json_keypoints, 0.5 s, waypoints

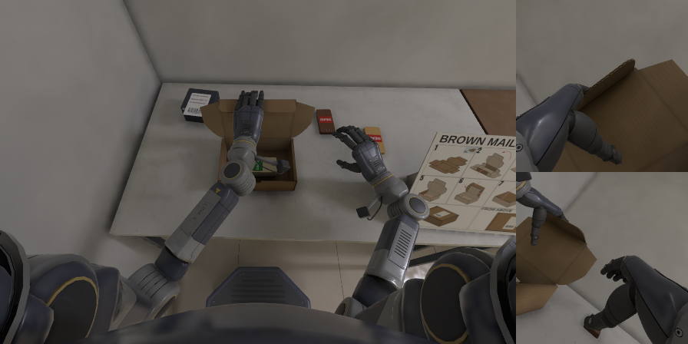R 491 -237 138, 73 41 -54, 47 27 84, 83, tips 15 -2 124, 21 96 126, 4 96 125, -12 97 122, -28 97 106. L 571 5 185, 78 -9 -62, -62 8 -78, 96, tips 15 12 123, 21 -112 121, 4 -105 125, -13 -104 122, -28 -110 99. Base. Head 0 60. Camera 97 -1 682, 50 0 -87, 1 -100 0
{"right": {"points": [403.0, -286.4, 202.8, 466.5, -250.7, 94.4, 515.2, -223.2, 180.8], "thumb": [15.3, -2.1, 124.3], "index": [20.8, 95.6, 125.7], "middle": [4.0, 96.1, 125.2], "ring": [-12.3, 96.6, 121.7], "little": [-27.9, 97.0, 106.2]}, "left": {"points": [477.8, 15.8, 259.4, 535.3, 9.9, 139.4, 606.9, 0.6, 230.2], "thumb": [14.5, 11.9, 123.0], "index": [21.0, -112.4, 121.4], "middle": [3.8, -105.4, 125.1], "ring": [-12.9, -103.6, 121.8], "little": [-28.1, -109.5, 98.7]}, "base": [0.0, 0.0, 0.000], "head": [0.008, 1.051]}

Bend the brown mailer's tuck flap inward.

{"right": {"points": [403.6, -286.2, 202.3, 467.0, -250.6, 93.8, 515.8, -223.0, 180.4], "thumb": [15.5, -2.4, 124.3], "index": [20.8, 95.7, 125.7], "middle": [4.0, 96.3, 125.2], "ring": [-12.4, 96.5, 121.7], "little": [-27.9, 96.9, 106.3]}, "left": {"points": [474.1, 16.3, 233.1, 549.5, 6.5, 124.6, 604.9, -0.8, 221.6], "thumb": [14.6, 12.5, 123.4], "index": [20.8, -103.5, 125.3], "middle": [3.9, -106.0, 125.0], "ring": [-12.9, -107.0, 121.3], "little": [-26.9, -108.5, 98.6]}, "base": [-0.1, 0.1, 0.000], "head": [0.010, 1.050]}
